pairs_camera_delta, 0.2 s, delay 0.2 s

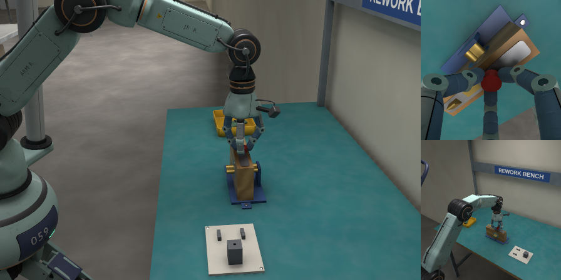R 80 18 1009, 4 90 43, -94 18 -30, 19, tips 0 -17 145, 15 9 145, -15 8 146. Base. Camera 577, -3 -90 -43

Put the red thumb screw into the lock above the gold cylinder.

position x=+1 y=+2 z=-1 rotation rx=-0.2 ry=+0.0 rz=-0.1 grip=+8 thumb thumb_x=+0 thumb_y=-5 thumb_z=+0 index index_x=+4 index_y=+3 index_z=+0 middle middle_x=-4 middle_y=+3 middle_z=+1 | base forward=+0 left=+0 turn_left=+0.0
